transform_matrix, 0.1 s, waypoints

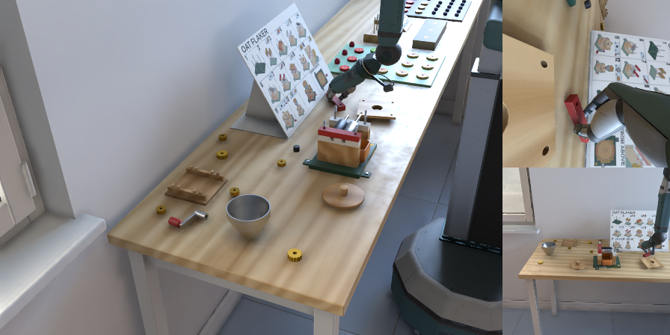R 87 -515 18, -43 -38 -82, 67 -74 0, 8, tips 15 31 124, 16 63 126, 7 45 63. Base. Camera 1688 -13 849, -75 -38 -54, -43 90 -5
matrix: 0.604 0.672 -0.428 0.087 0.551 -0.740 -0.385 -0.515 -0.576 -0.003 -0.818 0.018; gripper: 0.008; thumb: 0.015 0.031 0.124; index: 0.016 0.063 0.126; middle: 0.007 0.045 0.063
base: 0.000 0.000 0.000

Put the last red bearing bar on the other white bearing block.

matrix: 0.609 0.668 -0.428 0.087 0.548 -0.744 -0.382 -0.516 -0.574 -0.002 -0.819 0.018; gripper: 0.000; thumb: 0.017 0.042 0.121; index: 0.017 0.051 0.122; middle: 0.007 0.044 0.064
base: 0.001 0.000 0.000
